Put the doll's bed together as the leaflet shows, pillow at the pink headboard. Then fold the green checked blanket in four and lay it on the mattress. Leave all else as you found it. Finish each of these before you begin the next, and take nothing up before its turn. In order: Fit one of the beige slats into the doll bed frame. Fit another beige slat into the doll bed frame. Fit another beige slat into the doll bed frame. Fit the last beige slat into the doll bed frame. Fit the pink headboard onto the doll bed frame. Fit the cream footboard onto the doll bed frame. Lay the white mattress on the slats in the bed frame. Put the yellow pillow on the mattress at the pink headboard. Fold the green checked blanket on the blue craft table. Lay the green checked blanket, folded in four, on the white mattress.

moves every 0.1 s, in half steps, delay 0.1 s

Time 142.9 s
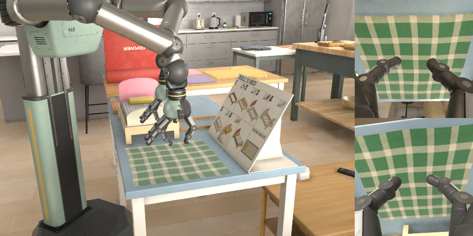C518 R494600514500600500402500480038t500471645i523603629m500527646r477602629e428489510 L484598565500600500599500515039t500529645i523399630m500473646r477399631e495492630

R505500502 L501512497500490500500
hold
hold
L499498503499500498500
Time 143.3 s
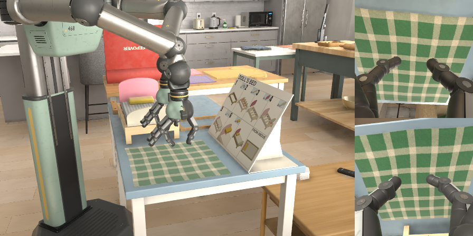C518 R495601515500600500402500478038t500471645i523603629m500527646r477602629e429492512 L484601564500600500598500522039t500529645i523399630m500473646r477399631e494494629

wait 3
L498498501
L497496499
hold
hold
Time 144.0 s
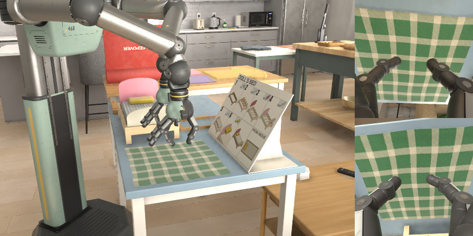C518 R496601515500600500402500478038t500471645i523603629m500527646r477602629e429491512 L484601564500600500598500522039t500529645i523399630m500473646r477399631e494494629

L500498500
hold
L498498501
R496514502 L496514502
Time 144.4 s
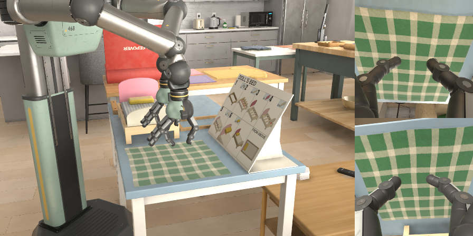C518 R496601515500600500402500478038t500471645i523603629m500527646r477602629e429491512 L484601564500600500598500522039t500529645i523399630m500473646r477399631e494494629

R496544502 L497544503
R496566502 L498570505
R496576502 L498580505500502500500
R496572502e508572534 L497574503
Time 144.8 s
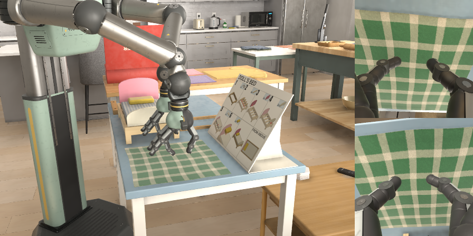C518 R495611515500600500402500478038t500471645i523603629m500527646r477602629e430498514 L484612564500600500598500522039t500529645i523399630m500473646r477399631e493500628

R497560503 L497560503
R496544502 L498544501
R496528502 L498530501
R496516502 L497518503
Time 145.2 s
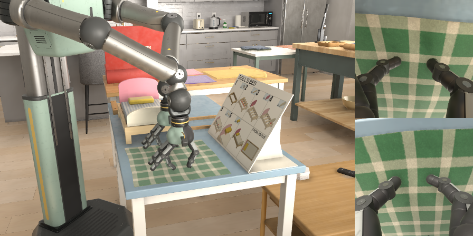C518 R495624515500600500402500478038t500471645i523603629m500527646r477602629e432511521 L484625565500600500598500521039t500529645i523399630m500473646r477399631e490510625

R496506502 L498506501
hold
Lm500500501
Rm500501500
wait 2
L499504503
L498502501
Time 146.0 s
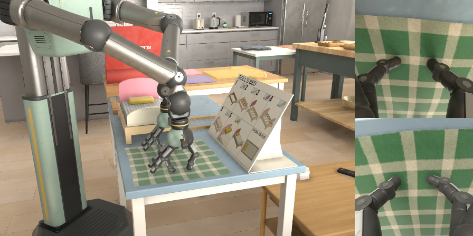C518 R495625515500600500402500478038t500471645i523603629m500527646r477602629e432512522 L484625565500600500598500521039t500529645i523399630m500473646r477399631e490510625

Rt500499500m500501501 Lm500499501
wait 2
R496500502t500504500m500497500 Lt500497500m500503501r500498498
Rt500505500m500495500 Lt500495500m500504500
Rt500505500m500495500 Lm500505500
Rt500505500m500495500 Lt500495500m500505500
